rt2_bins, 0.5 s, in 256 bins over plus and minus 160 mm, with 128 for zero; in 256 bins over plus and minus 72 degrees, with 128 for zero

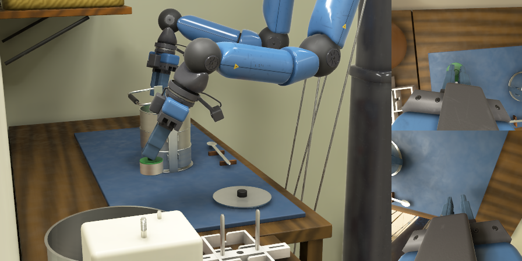R 449 -315 143, 24 11 -96, 42 -91 0, 20. L 622 307 151, 48 -13 -87, -26 -96 0, 13. Base. Camera 905 1519 523, -29 -92 -26, -95 30 -1

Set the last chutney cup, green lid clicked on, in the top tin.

0 128 128 128 128 128 128 200 107 48 178 128 128 127 254 128 128 128
